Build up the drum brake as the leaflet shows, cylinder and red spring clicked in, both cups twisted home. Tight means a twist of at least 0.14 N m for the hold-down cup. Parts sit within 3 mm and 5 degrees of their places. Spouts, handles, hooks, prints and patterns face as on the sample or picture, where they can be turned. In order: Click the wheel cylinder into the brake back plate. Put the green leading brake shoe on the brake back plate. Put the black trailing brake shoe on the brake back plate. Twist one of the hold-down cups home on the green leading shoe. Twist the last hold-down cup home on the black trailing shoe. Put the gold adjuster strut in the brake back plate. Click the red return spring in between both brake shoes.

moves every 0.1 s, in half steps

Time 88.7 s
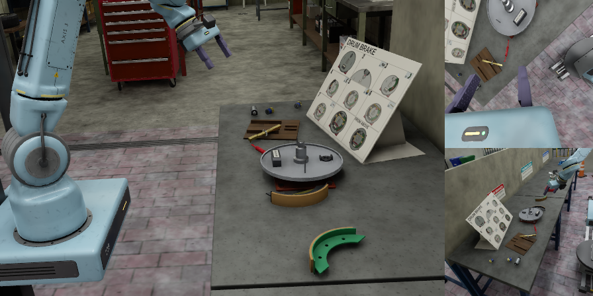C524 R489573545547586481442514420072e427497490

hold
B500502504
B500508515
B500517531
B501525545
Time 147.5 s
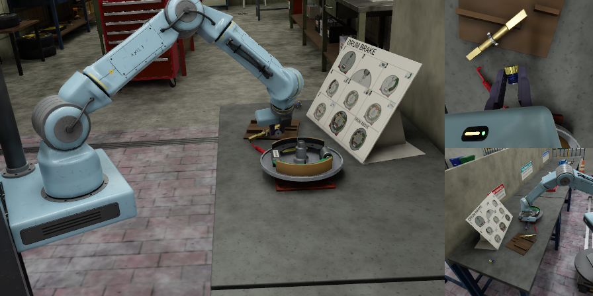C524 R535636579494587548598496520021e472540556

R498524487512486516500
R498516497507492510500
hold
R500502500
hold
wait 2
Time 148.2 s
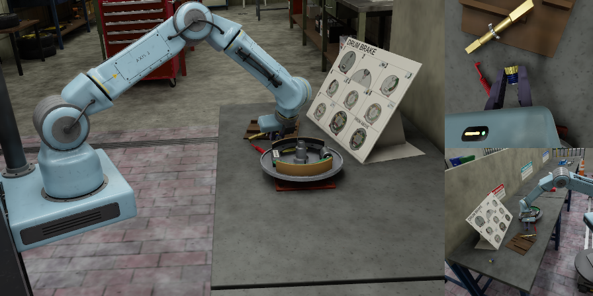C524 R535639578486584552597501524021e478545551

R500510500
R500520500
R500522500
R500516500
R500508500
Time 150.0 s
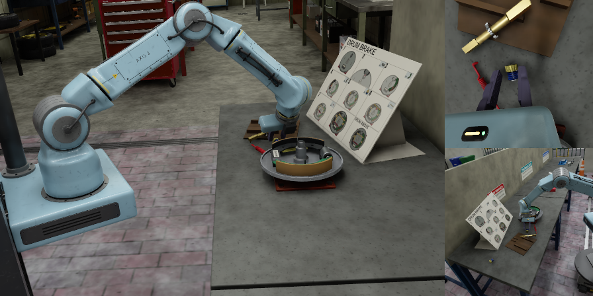C524 R535638578487586549597501524030e477545553

R502484499470500492506
R500486500466500490500
R498486501464500491500
R498488504464500491500
R498492507464500491500
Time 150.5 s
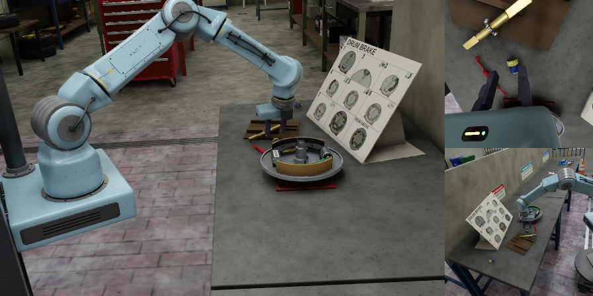C524 R535635578494598520597501524036e468543565

R498492507464500491500
R499492508464500491500e463528561
R497494510464502491500e464532559
R495496511464500491500
R496496508464500491500
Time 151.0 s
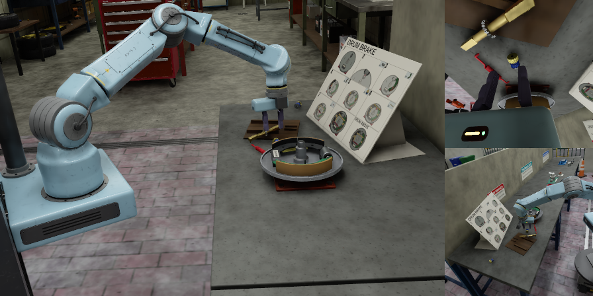C524 R535633580502599487597501524036e459550580

R497496510463500490500
R497498510464500491500
R497500510466500490500
R498504507471500491500
R498508504478500494500
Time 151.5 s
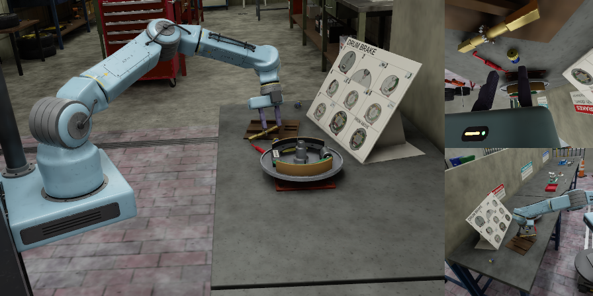C524 R534632582511589456597500524036e452562591

R499508498486500498500
R500506500
hold
hold
hold
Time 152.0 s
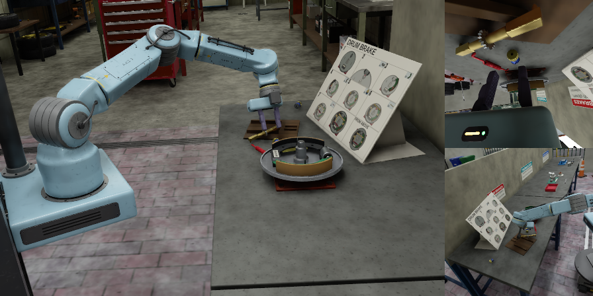C524 R534634582512586451597501524036e451565592

R505520494
R509542489
R509546489
R503536490
R500524493
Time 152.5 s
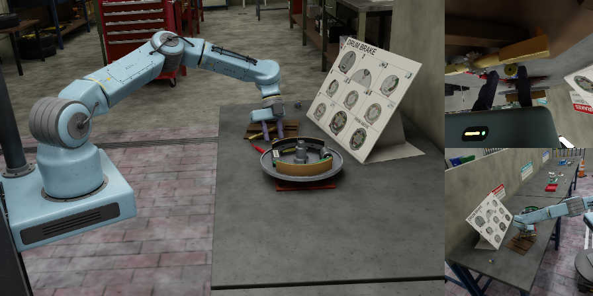C524 R535643580511586451597501524036e454570592

R496514495501500502464
hold
R497500500
hold
hold
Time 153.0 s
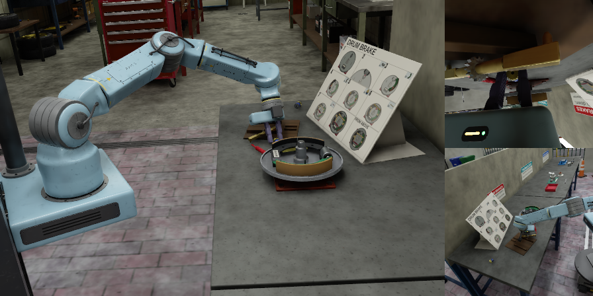C524 R534644579511587451597501524021e454570592

hold
R500484500506500498500
R500466500514500495500
R502456499525500494500
R503456498532500494500
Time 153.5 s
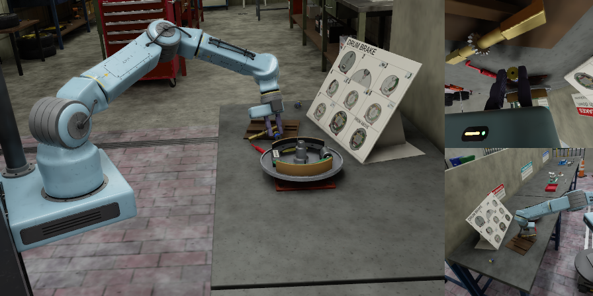C524 R535638580514591461597496524021e452562591

R505450489537500493500
R504444482539500492500
R506442468539500492500
R510442453538502495500e508412430
R512442435536504496500
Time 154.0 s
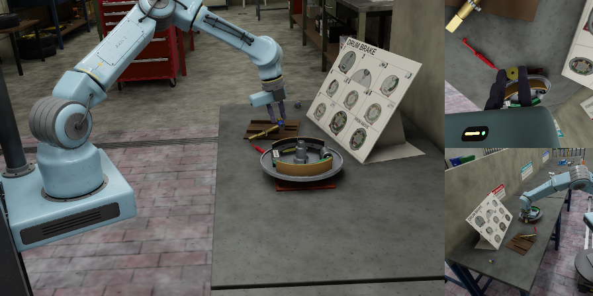C524 R536623573520598495596481519021e453537576

R514446418535504497500
R515452405533506498500
R514462401532506499500
R515472398531504502500
R515478395531504505500
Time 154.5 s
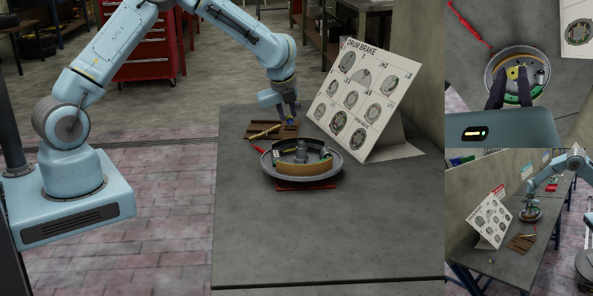C524 R541611545521594527597476506021e460521548

R515486398532504506500
R514492403533502508500
R512498415535502511500
R509502424537500513500
R507506438537498513500
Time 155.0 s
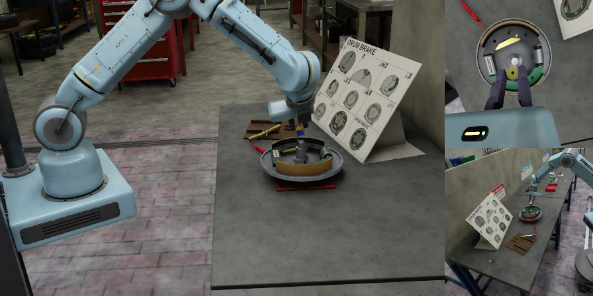C524 R544609522513582555599485498021e472523521

R506508446538498512500
R505510456537498510500
R505510462537496510500
R503514470535496511500
R502520476535496511500
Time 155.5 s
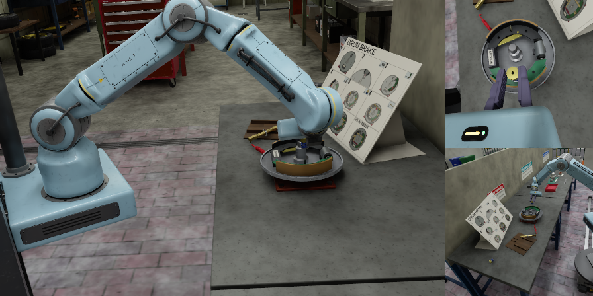C524 R546612511504560580600497498021e481535500

R499524486529498509500
R500526493519498506500
R500516500
R501508502503500500500
hold
